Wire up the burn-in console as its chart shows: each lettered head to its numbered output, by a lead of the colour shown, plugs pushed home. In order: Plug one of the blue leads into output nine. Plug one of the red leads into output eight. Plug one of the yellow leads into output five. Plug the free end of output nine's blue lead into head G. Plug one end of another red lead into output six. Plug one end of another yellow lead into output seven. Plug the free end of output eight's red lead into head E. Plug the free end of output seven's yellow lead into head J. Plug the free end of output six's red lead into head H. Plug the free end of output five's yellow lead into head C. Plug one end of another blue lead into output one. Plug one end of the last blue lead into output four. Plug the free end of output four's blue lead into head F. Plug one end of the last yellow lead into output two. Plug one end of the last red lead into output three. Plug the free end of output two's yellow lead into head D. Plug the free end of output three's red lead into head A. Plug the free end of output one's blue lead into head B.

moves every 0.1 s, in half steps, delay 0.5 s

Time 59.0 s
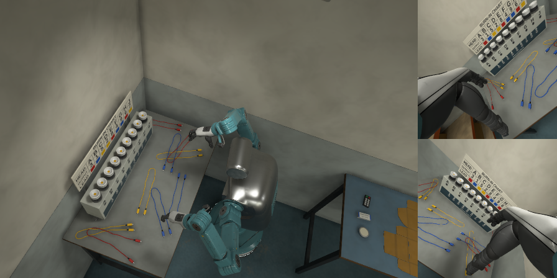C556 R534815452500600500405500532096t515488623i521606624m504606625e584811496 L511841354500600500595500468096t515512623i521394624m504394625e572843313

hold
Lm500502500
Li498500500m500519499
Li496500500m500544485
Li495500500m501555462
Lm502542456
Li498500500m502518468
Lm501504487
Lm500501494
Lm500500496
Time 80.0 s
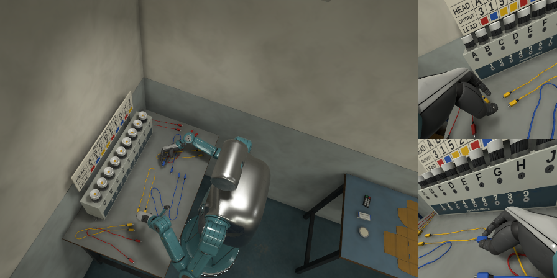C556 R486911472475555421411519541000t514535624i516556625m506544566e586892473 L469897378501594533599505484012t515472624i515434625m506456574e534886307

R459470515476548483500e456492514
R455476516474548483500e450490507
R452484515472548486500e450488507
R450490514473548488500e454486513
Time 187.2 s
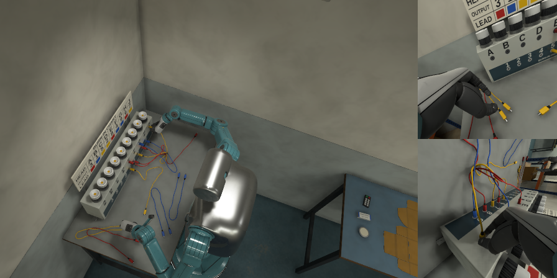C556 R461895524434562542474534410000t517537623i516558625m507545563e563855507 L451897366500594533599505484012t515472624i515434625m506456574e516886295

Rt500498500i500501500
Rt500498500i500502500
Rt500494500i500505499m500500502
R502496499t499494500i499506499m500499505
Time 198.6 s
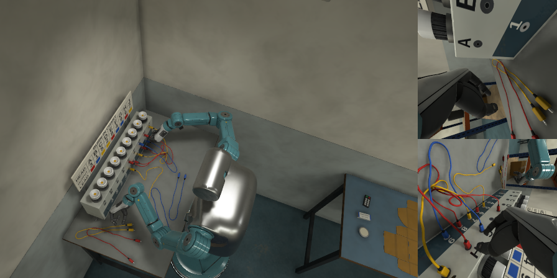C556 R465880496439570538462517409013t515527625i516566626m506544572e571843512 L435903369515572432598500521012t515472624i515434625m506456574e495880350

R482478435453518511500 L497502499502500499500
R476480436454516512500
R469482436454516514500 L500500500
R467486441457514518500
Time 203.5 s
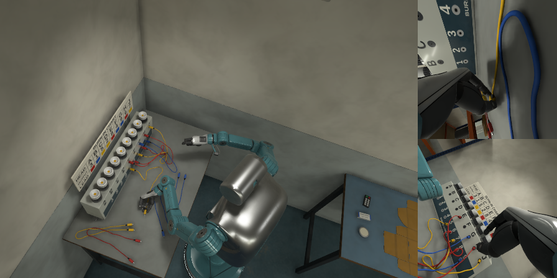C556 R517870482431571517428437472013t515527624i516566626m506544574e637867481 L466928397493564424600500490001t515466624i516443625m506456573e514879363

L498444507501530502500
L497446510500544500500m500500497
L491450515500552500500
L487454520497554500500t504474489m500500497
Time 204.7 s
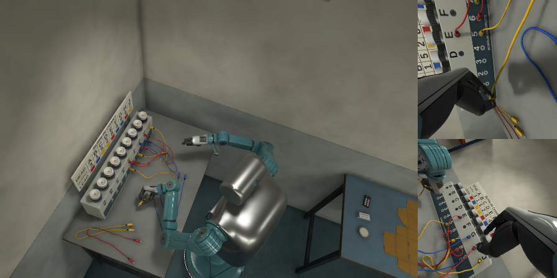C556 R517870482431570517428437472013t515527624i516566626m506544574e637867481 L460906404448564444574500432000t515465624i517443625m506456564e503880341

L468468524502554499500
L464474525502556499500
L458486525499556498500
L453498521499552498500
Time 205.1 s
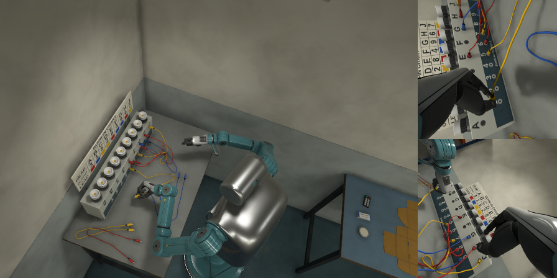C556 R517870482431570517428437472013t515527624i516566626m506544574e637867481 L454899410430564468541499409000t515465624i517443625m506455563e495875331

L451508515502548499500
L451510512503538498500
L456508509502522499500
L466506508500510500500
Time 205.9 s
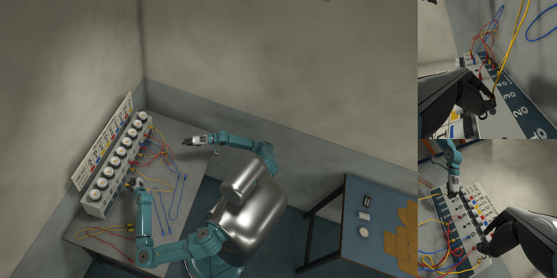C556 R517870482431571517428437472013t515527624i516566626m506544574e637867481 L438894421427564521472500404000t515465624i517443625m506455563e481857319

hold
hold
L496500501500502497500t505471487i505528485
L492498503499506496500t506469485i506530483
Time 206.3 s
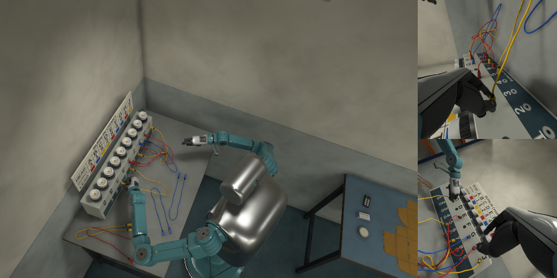C556 R517870482431571517428437472013t515527624i516566626m506544574e637867481 L434895422427564523469499405000t515465624i517443625m506455563e480856320

L488498504499504496500i506531483
L488500504
L488500504
L488500504
L486500501
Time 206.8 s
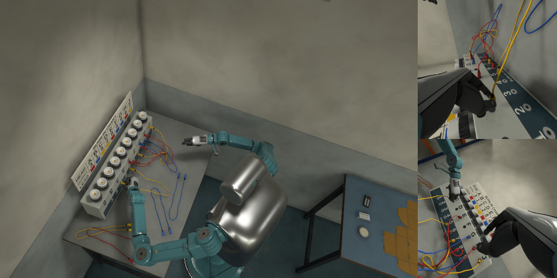C556 R517870482431571517428437472013t515527624i516566626m506544574e637867481 L433894423429566525467500406000t516465624i516444625m506455563e480854320

L483498498
L479498496
L474500495
L472502496
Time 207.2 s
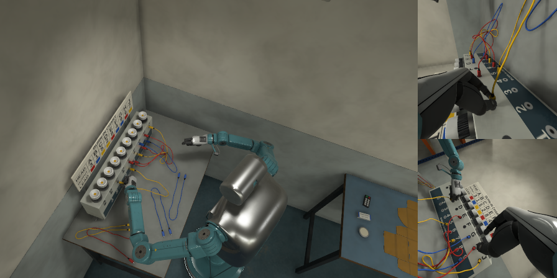C556 R517870482431571517428437472013t515527624i516566626m506544574e637867481 L431894423429566525467500406000t517465624i516444625m506455563e479853322

L473504498t500470485e493486508
L476506498e495490506
L478508497
L478508497
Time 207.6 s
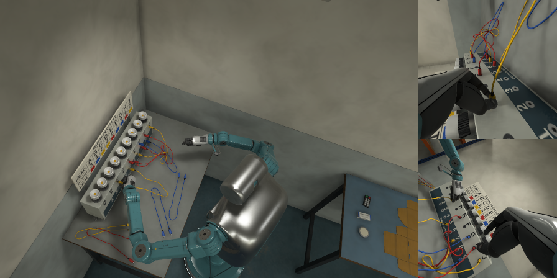C556 R517869482431570517428437472013t515527624i516566626m506544574e637867481 L430894424430567525466501406000t520464623i516443625m506455563e478852323

hold
hold
hold
hold
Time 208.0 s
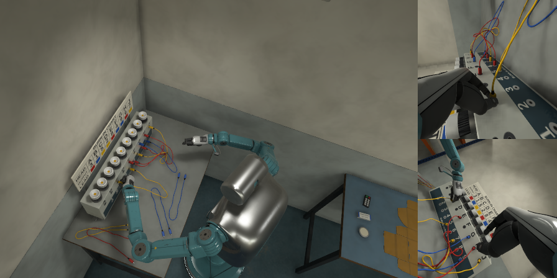C556 R517869482431570517428437472013t515527624i516566626m506544574e637867481 L429894424430567526466501406000t522463623i516443625m506455563e477851323

L492502499500500500500t498484494i503517493
L497500500t499500500i500501500
L498500501t500501500i500499500
Lt500501500i500499500
Lt500501500i500499500
L500500500t500502500i500498500
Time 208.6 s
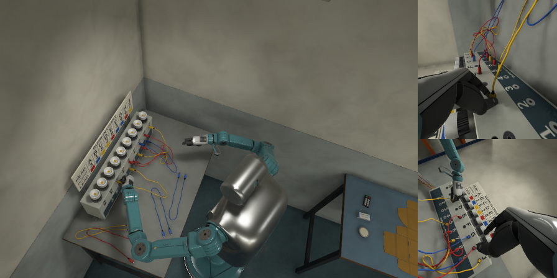C556 R517869482431570517428437472013t515527624i516566626m506544574e637867481 L428894424430567526466501406000t522463623i516443625m506455563e477850323

Lt497507500i499493499m500501504
L504496499t494508500
L516482495t494505501i499495500m500501508
L531464488500500497500m500500505
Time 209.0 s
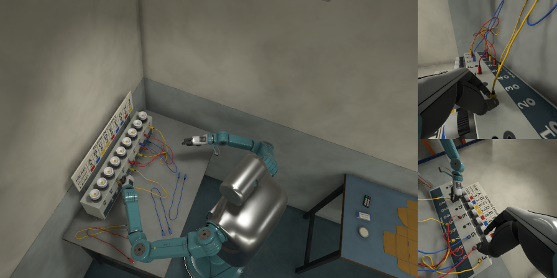C556 R517870482431571517428437472013t515527624i516566626m506544574e637867481 L428894424430567526466501406003t522466623i516440626m506455563e477850323

L549446478496506488500m500500504
L562442470490512477500i500501500m500500502
L569456462487516467500m500500502
L574482458481520459500m500500502
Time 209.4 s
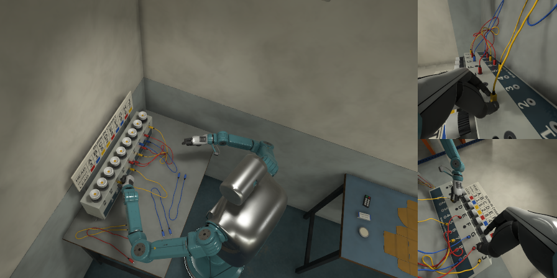C556 R517870482431571517428437472013t515527624i516566626m506544574e637867481 L431891423430567526466501406013t517473624i515433625m507457569e477850322

L573500457479522456500m500500502
L571510455477524457500m500500502
L569516455475524458500t499500500
L570522456474522460500
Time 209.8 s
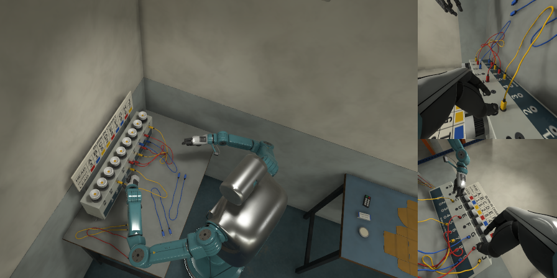C556 R517870482431570517428437472013t515527624i516566626m506544574e637867481 L444882417445579526459501409013t516473624i515433625m507457572e476843315

L568524457471522459500
L568526457469522460500
L569528459469522463500
L569530459468522464500
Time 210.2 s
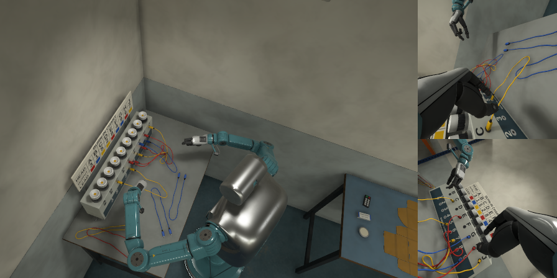C556 R517870482431571517428437472013t515527624i516566626m506544574e637867481 L458884408471594519446500416013t516473624i515434625m507457574e475840312

L569528459468522464500
L568530460466522466500
L568530460463522468500e498514534
L569532459461522469500
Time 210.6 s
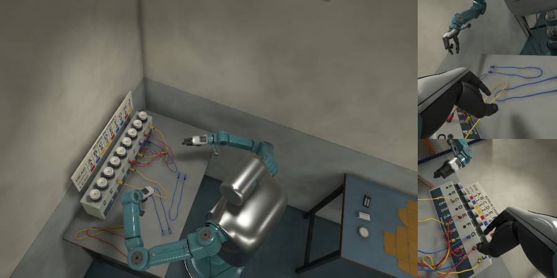C556 R517870482431571517428437472013t515527624i516566626m506544574e637867481 L473890398499600501434500425013t515473624i515434625m507457574e475842314

L571532461461522472500
L571532461462522474500
L571534461460522475500
L569536459460522478500
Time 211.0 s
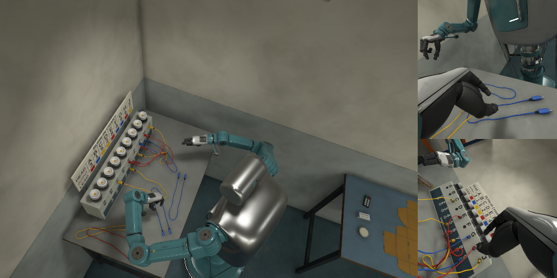C556 R517870482431571517428437472013t515527624i516566626m506544574e637867481 L489896389521595476423501436013t515473624i515434625m507457574e475845320

L566536461461520479500
L559534465464518482500
L546528472473512488500e516522523
L530522480485508494500
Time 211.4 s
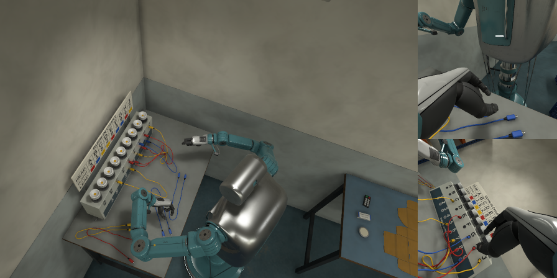C556 R517869482431571517428437472013t515527624i516566626m506544574e637867481 L504902379532579447414501449013t515473624i515434625m507457574e477851327

L516516488
L508510494
L503504498
hold
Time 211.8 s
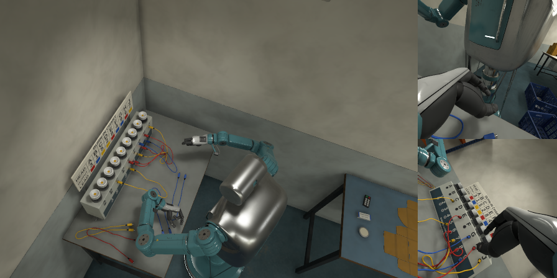C556 R517869482431571517428437472013t515527624i516566626m506544574e637867481 L517908370532557424408500461013t515473624i515434625m507457574e481858334

hold
hold
B504501500
B516505500
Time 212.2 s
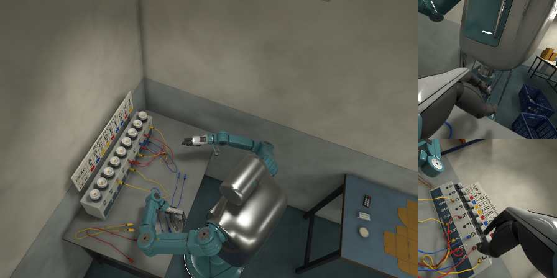C556 R517870482431571517428437472013t515527624i516566626m506544574e637867481 L518910369531556424407501462013t515473624i515434625m507457574e482859334

B530511500
B542515499
B549517499
B548517499
B539514499
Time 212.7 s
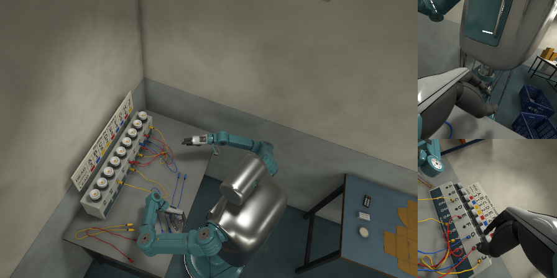C556 R515869482431570517428436472013t515527624i516566626m506544574e634867482 L517910370531557424407500462013t515473624i515434625m507457574e479859335

B526509499
B511504500
hold
hold
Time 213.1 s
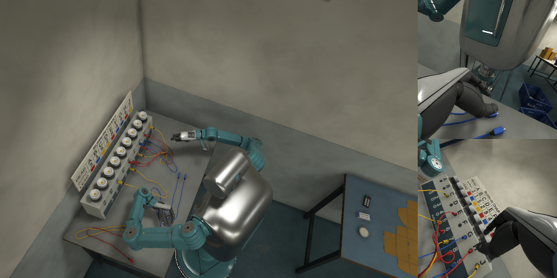C556 R492870490431571517428437472013t515527624i516566626m506544574e614867489 L493910378531556424407501462013t515473624i515434625m507457574e459859342

hold
hold
hold
hold
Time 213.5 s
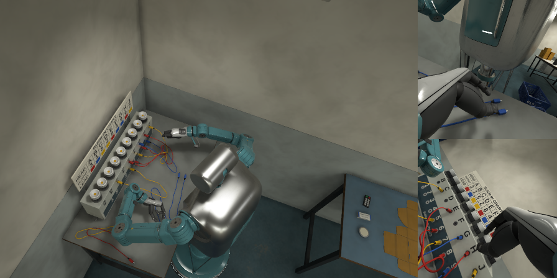C556 R487870492431571517428437472013t515527624i516566626m506544574e607867491 L489910379531556424407501462013t515473624i515434625m507457574e452859344

L506514488
L510532474500502500500
L515548463
L518556458500504500500
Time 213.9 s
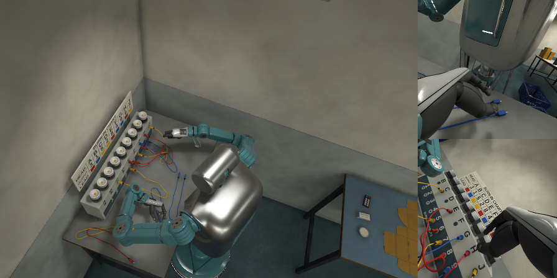C556 R488870492431571517428437472013t515527624i516566626m506544574e608867491 L489910379531556424407500462013t515473624i515434625m507457574e452859344

L517556459
L513548465t500497500i500503500
L509538475t500495500i500505500
L506528482t500495500
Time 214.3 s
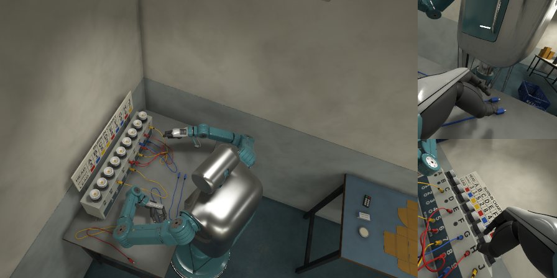C556 R488870492431571517428437472013t515527624i516566626m506544574e608867491 L491916375531556423407501463013t515473624i515434625m507457574e454862341

L504516492t500495500i501505500
Lt500495500i501505500
Lt500495500i501505500
Lt499495500i500505500
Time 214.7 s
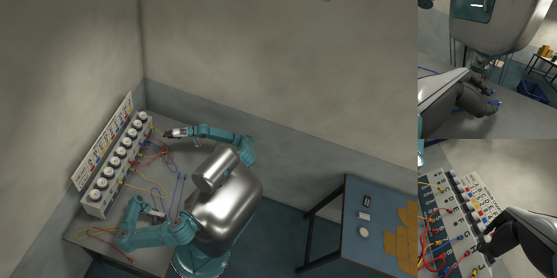C556 R488870492431571517428437472013t515527624i516566626m506544574e608867491 L494926367530556423407500464010t515471624i515436625m507457574e456865338

Lt500490497i501510497m500500499
Lt501482493i503518493m500500497
Lt501482492i503518492
Lt501488495i502512495m500500497
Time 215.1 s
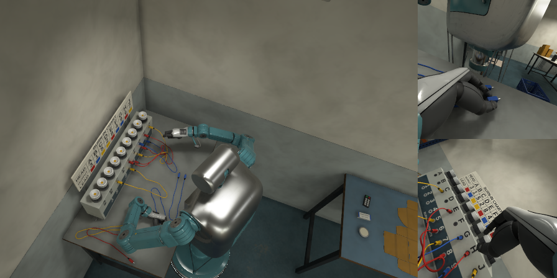C556 R488870492431571517428437472013t515527624i516566626m506544574e608867491 L494928366530556423407500464003t516466625i516441626m507457574e457866338

Lm500500497
Lt501488496i502511496m500500497
Lm500500497
hold
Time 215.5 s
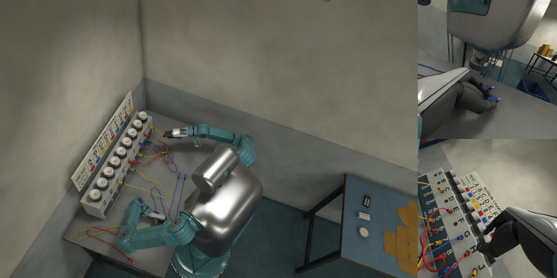C556 R488870492431571517428437472013t515527624i516566626m506544574e608867491 L494928366530556423407500464000t516465624i516443625m507457571e457866338

L500488500498502501500m500500497
L500464500498504501500
L500442500497514502500m500500497
L504430502496532505500t501486496i502513495e479472522
L502428506497548510500t502483495i503515494m500499498e480472546
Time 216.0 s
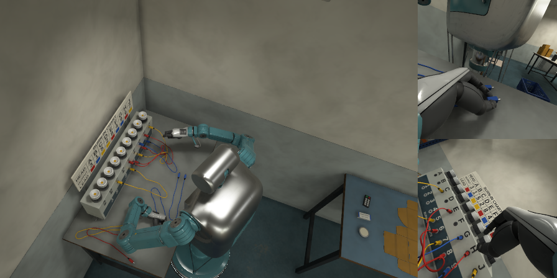C556 R488870492431571517428437472013t515527624i516566626m506544574e608867491 L494928366530556423407500464001t516465624i516443625m507456568e457866338

L494432515499554511500t502481493i503518492e482466565
L482444522500554510500t502478492i503521491e483456582
L467462533499556508500t503476490i504523489e488448595
L455480540500556510500t503477490m500500499e497448601
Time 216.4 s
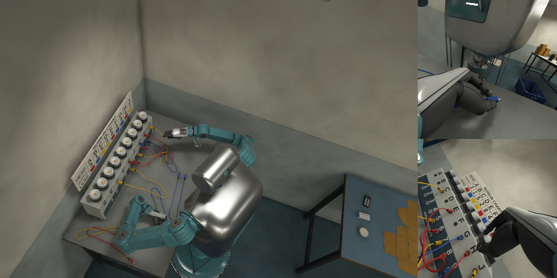C556 R488870492431571517428437472013t515527624i516566626m506544574e608867491 L494918366519556419403498476001t515465624i516443625m507456564e454862339

L448492543503556510500t506481493i495519491e506450592
L445498540505556509500t509489496i499512495e512464574
L445500537505556509500t509488496i500512495e516476556
L446504535506556508500t508484494i500515494e514482545
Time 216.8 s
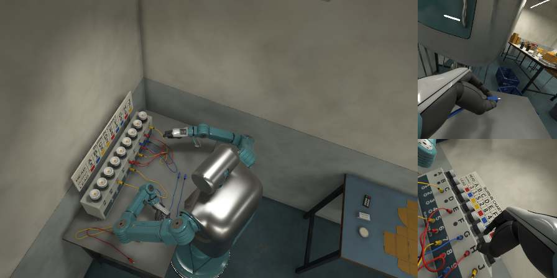C556 R488870492431570517428437472013t515527624i516566626m506544574e608867491 L490907369487556418401491510000t515464624i524444625m507455563e451853355

L443506534507556509500t505481493i502518493
L441506531509556508500t503478491i504520491
L441506531509556505500t502476490i505523489
L441508528509556505500t502474489i504526487
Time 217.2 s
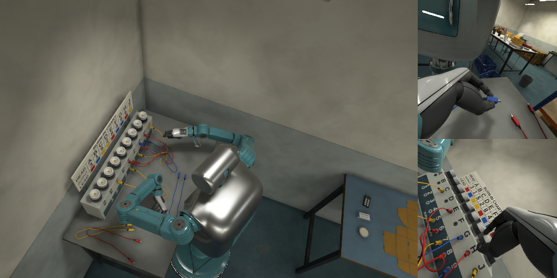C556 R488870492431571517428437472013t515527624i516566626m506544574e608867491 L478905378452555432414484548001t514465624i518443625m507455562e453846371

L440510527509556505500
L438512525511556504500i505525488
L436514525511556501500
L435518520511556501500
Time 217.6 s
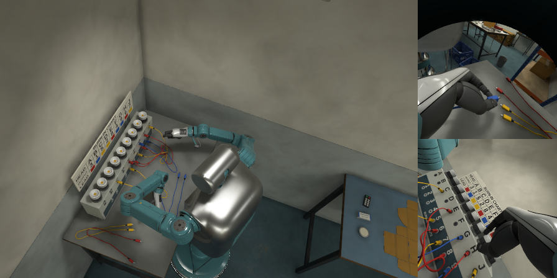C556 R488870492431571517428437472013t515527624i516566626m506544574e608867491 L463906387424555464445475579000t518464624i518443625m507455562e454842376

L434524516513556500500
L436528512512556499500
L437530511510552497500e475492446
L443526511508542497500e478508436
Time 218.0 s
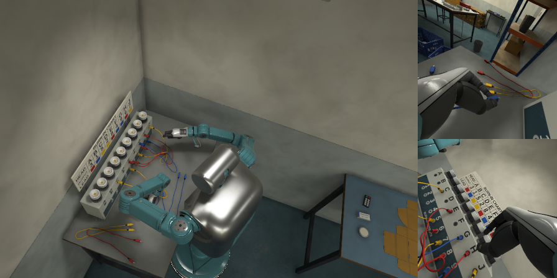C556 R488870492431571517428437472013t515527624i516566626m506544574e608867491 L451908394416554497476468592000t518464624i516443625m507455562e452837375

L452520510504524499500t501474489e485516445
L463512508503510500500e492516463
L478506507t501476490i505523489e497514477
L490502503t501479492i504521491e499510486
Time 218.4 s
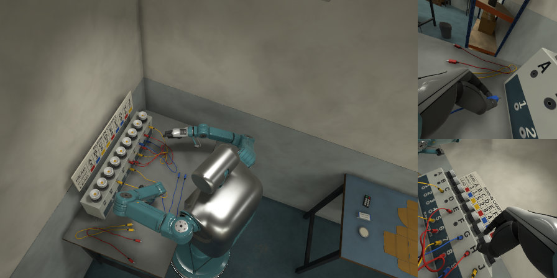C556 R488870492431570517428437472013t515527624i516566626m506544574e608867491 L437914399422552534514461591000t518464624i516443625m507455562e447833367

Lt499486495i502514495
Lt499489496i502511496
L500500500
hold
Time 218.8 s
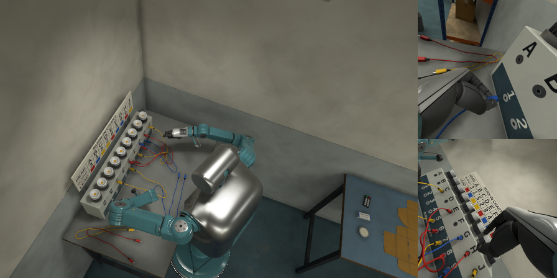C556 R488870492431571517428437472013t515527624i516566626m506544574e608867491 L429917401429552548528458587000t517464624i516443625m507455562e445836358

L500500500500502500500
L499502498500506500500
L495504496500510500500e497504482
L493502498500508500500e497508477
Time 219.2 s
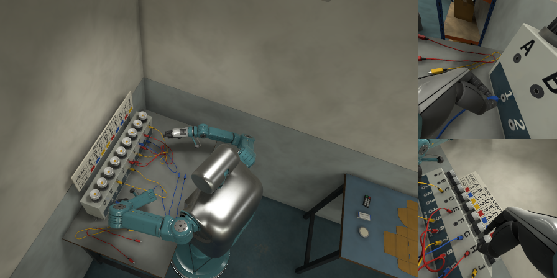C556 R488870492431571517428437472013t515527624i516566626m506544574e608867491 L428917402429552548528458587001t516465624i516442625m507455562e445837358

L490500500e498510481
L488500504e499508486
L487502503e500510490
L490500503e500508490
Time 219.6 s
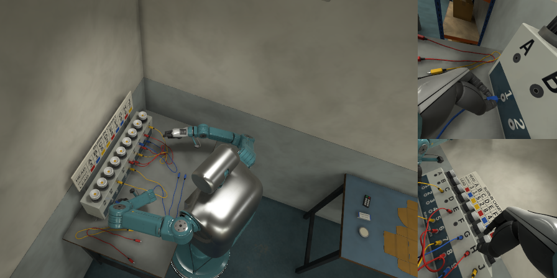C556 R488870492431571517428437472013t515527624i516566626m506544574e608867491 L428917402430552550530458586001t516465624i516442625m507455562e445837356

L492498503e501508492
Lt501488496i502514495e501506492
Lt502485495i503517493
Lt502482494i504520492
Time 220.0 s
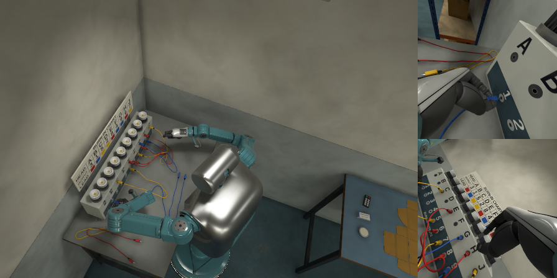C556 R488870492431571517428437472013t515527624i516566626m506544574e608867491 L425918402432552551532458585001t516465624i516442625m507455562e444839353

Lt502480492i504522490
L497500502t503477491i504524489
Lt503475489i502527486
L496498505t504474488
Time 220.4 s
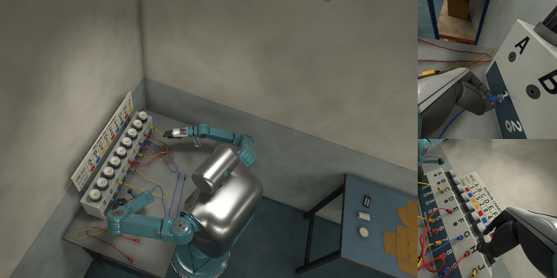C556 R488869492431570517428437472013t515527624i516566626m506544574e608867491 L425918402432552551532458585001t516464624i516442625m507455562e445840351

L495496506
L490494510
L485494514t505474489
L482494516
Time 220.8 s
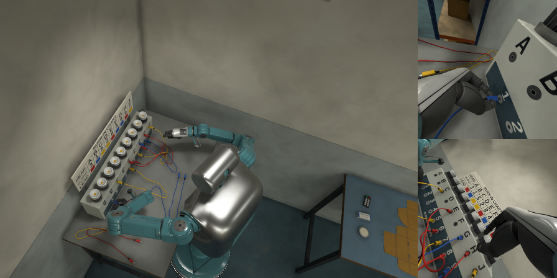C556 R488870492431571517428437472013t515527624i516566626m506544574e608867491 L424918402432552551532458585000t515464624i516442625m507455562e445840351

L481496515
L481498515
L483500513
L489500511
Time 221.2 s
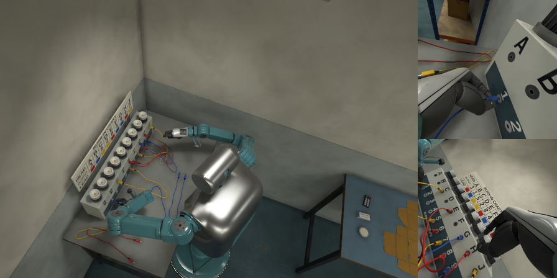C556 R488869491431570517428437472013t515527624i516566626m506544574e608867491 L424917402432552551532458585000t514463623i516442625m507455562e445840351

hold
hold
L494500505t503484494i503517493
L498500501500500500500t501497499i501503499
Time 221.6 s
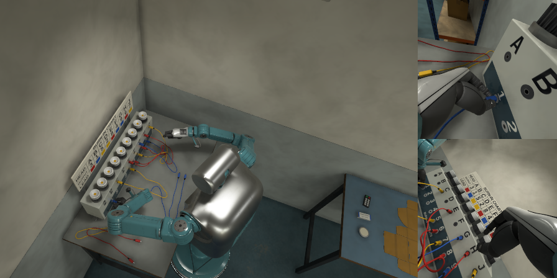C556 R488869491431570517428437472013t515527624i516566626m506544574e608867491 L423917403432553551531459585000t514463623i516442625m507455562e445839352

L498500501t500501500i500499500
Lt500501500i500499500
Lt500502500i500499500
Lt500502500i500498500
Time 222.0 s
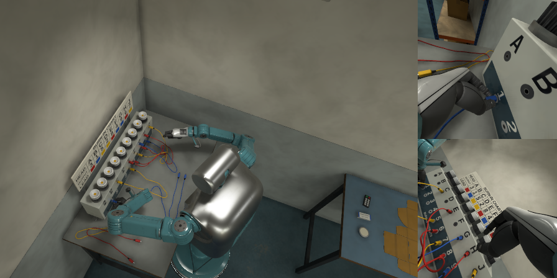C556 R488869491431570517428437472013t515527624i516566626m506544574e608867491 L423917403432552551532458585000t514463623i516442625m507455562e445840352

Lt500507500i499495500m500501503
L503498498i499494500m500501504
L516484488t501505501i500497500m499501508
L532464475499498498500i500499500m499500505
